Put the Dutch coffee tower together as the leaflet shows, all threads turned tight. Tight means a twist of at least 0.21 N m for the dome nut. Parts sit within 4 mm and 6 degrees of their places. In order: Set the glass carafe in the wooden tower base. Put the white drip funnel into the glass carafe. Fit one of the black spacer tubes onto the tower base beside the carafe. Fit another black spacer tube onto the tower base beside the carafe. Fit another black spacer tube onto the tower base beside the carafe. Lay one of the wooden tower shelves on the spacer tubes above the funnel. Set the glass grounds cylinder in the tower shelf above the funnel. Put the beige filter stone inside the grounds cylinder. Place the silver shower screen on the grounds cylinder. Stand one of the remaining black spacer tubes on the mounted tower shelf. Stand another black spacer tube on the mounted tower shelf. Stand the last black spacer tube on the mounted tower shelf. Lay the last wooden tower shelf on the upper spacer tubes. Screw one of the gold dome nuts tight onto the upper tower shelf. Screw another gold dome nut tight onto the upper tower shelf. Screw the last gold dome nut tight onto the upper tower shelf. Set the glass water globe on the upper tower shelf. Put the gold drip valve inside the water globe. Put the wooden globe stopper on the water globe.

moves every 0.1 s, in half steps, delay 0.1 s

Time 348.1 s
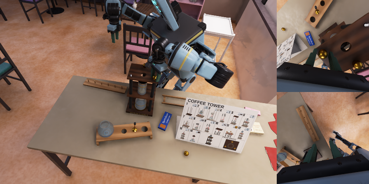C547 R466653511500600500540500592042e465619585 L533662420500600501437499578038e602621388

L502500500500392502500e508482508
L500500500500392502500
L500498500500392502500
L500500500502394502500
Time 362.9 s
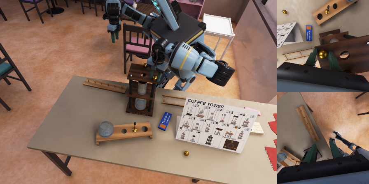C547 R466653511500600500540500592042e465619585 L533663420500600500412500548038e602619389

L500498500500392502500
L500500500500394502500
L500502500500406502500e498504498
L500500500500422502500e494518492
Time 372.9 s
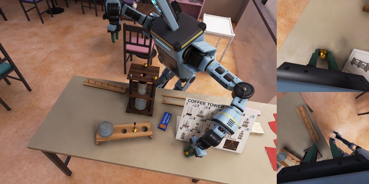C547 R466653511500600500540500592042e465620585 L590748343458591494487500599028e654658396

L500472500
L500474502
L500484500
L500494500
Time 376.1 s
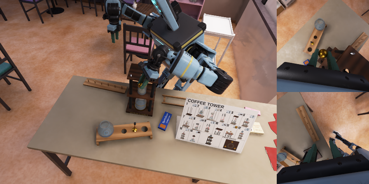C547 R466653511500600500540500592042e465620585 L510659404460591485466500594028e603629385

L449482586500496500500e426458528
L453484580500496500500e430466530
L468488558e448478524
L480492536e468486516
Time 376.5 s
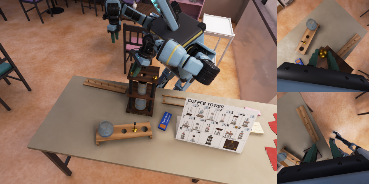C547 R466653511500600500540500592042e465620584 L499655422461591484463500593028e587620391

L490496516
hold
hold
hold
hold
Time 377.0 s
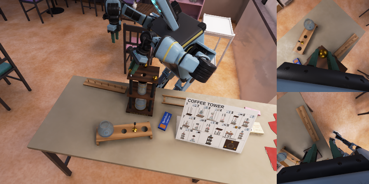C547 R466653511500600500540500592042e465620585 L497655425461591484463500593028e582618393

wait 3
L500502500
L500504500
L502508502
L502510502
L500510500502500500500
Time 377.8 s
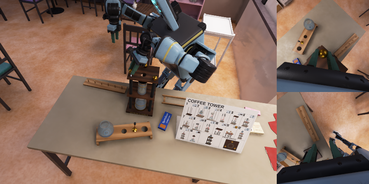C547 R466653511500600500540500592042e465620585 L497656425461591484463500593028e582619393

L500508500
L500508500
L500510500
L500510500
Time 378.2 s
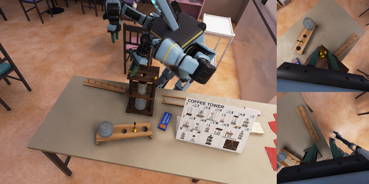C547 R466653511500600500540500592042e465620585 L497658425461591485463499593028e582620392

L500510500
L500514500
L500500500
hold
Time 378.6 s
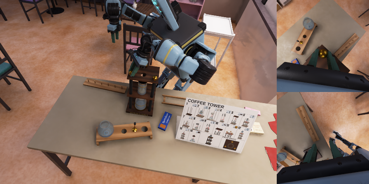C547 R466653511500600500540500592042e465620585 L497659425460590485463499593028e583621392

hold
hold
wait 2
L502500502
L506502502
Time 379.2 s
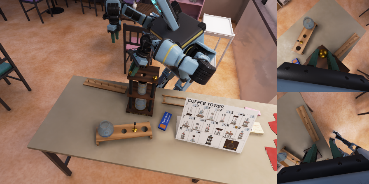C547 R466653511500600500540500592042e465620585 L497659425461591485463499593028e582620392

hold
L502502496
L498502494
L494502496
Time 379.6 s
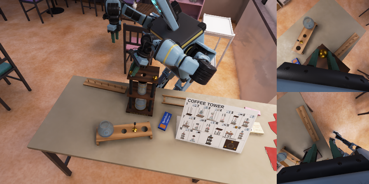C547 R466653511500600500540500592042e465620585 L498659425461591485463499593028e583621392

hold
L494502502
L496502504
L498502506
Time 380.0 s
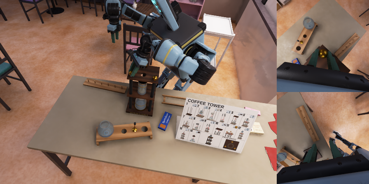C547 R466653511500600500540500592042e465620585 L497659425461591485463499593028e582621392

L502500504
L506498504
L508498502
L508498500
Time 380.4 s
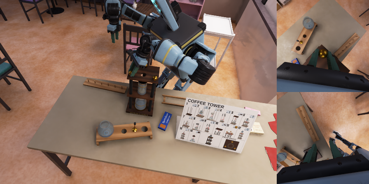C547 R466653510500600500540500592042e465620585 L497659425461591485463500593028e582621392

L506500500
L502502500
hold
L502504500
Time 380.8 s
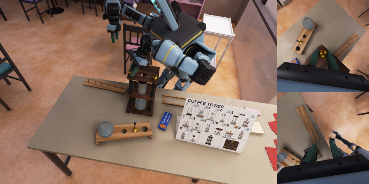C547 R466653511500600500540500592042e465620585 L497659425460591485463499593028e582621392

hold
hold
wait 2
L502502498
L502506498
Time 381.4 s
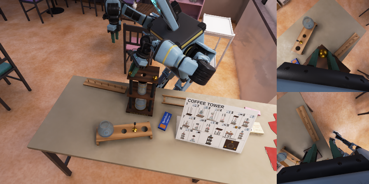C547 R466653511500600500540500592042e465620585 L497660425461591485463499593028e582621392

L502508500
L502508500
hold
L502500500
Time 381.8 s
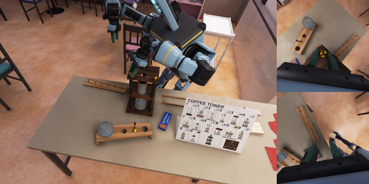C547 R466653511500600500540500592042e465620585 L497661425461591485463499593028e582622392

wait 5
L504498500500500500511
L504498500500500498500
L504498500506500484500
L502500500512500470500
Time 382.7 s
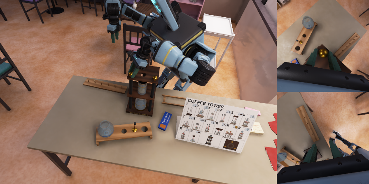C547 R466653511500600500540500592042e465620585 L498661425461591485463499593039e582622392

L500502500514500464500
L498502500514500464500
L500502500514500464500
L502502502512500468500
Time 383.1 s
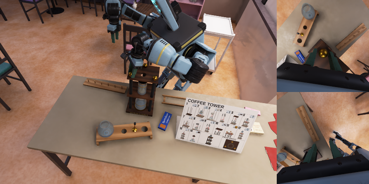C547 R466653511500600500540500592042e465620585 L498661425485599495463499593039e574621395

L500502502508500480500
L500502500
hold
hold
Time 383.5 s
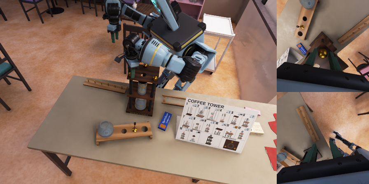C547 R466653511500600500540500592042e465620585 L498661426501600502463499593039e568622398

L500500500498472500500e506490502
L498500500500440500500
L500500500500420500500
L500500500500408502500e506484504
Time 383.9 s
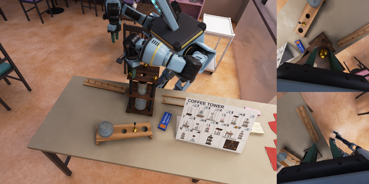C547 R466653511500600500540500592042e465620585 L498661425501600501443499582039e568620399

L500500500500402502500
L500500500500402500500
L500500500500402500500e506480508
L500500500500402500500
